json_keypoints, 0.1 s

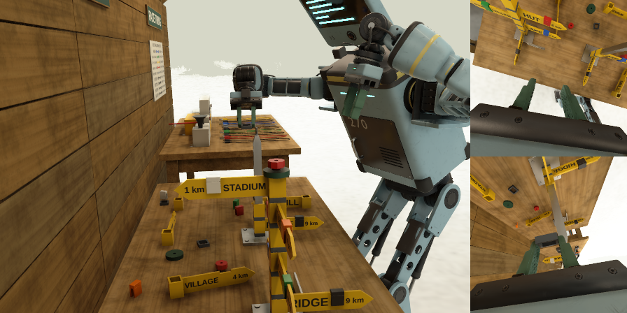R 509 -146 379, 32 62 -72, -89 45 0, 35. L 429 296 454, 27 -9 -96, -30 -95 1, 47. Base. Camera 1137 1162 610, -39 -89 -23, -91 41 -4
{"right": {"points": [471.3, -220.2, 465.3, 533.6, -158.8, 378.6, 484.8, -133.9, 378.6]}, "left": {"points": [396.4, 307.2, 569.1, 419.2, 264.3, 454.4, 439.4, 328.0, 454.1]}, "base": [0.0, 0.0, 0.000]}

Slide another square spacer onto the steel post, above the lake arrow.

{"right": {"points": [479.8, -169.2, 489.5, 535.8, -99.6, 405.6, 490.4, -80.5, 405.6]}, "left": {"points": [396.6, 307.4, 568.9, 419.4, 264.4, 454.2, 439.6, 328.1, 453.8]}, "base": [0.1, 0.1, 0.000]}
